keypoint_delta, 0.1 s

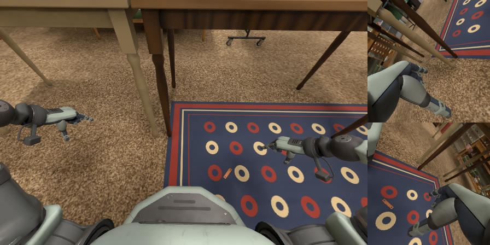R 357 511 223, -1 100 0, -73 -1 68, 55, tips 12 -6 104, 14 86 105, 5 37 72, -8 34 55. L -376 421 283, 0 100 0, -52 0 -86, 61, tips 12 11 103, 13 -89 104, 5 -36 62, -9 -34 55. Base. Camera 856, 0 80 59, 100 -1 0

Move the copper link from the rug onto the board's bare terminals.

R500500500503500497497500503t501496499i499502499m500499491r500500500 L500500500498501496502500504t500500500i500499500m500500500r500500500 B500500500
